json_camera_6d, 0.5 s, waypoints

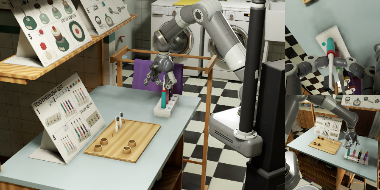R 111 -44 2356, 2 89 46, -70 -31 64, 7, tips 0 -19 156, 30 101 174, 0 11 159, -30 103 173. Camera 1867, 0 -92 -38
{"arm": {"position": [0.111, -0.044, 2.356], "rotation": [-0.712, 0.334, -0.618, -0.702, -0.314, 0.639], "gripper": 0.007, "thumb": [0.000, -0.019, 0.156], "index": [0.030, 0.101, 0.174], "middle": [0.000, 0.011, 0.159], "ring": [-0.030, 0.103, 0.173]}}

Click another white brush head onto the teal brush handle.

{"arm": {"position": [0.111, -0.049, 2.353], "rotation": [-0.712, 0.334, -0.618, -0.702, -0.314, 0.639], "gripper": 0.000, "thumb": [0.000, -0.011, 0.153], "index": [0.030, 0.101, 0.174], "middle": [0.000, -0.003, 0.152], "ring": [-0.030, 0.108, 0.170]}}
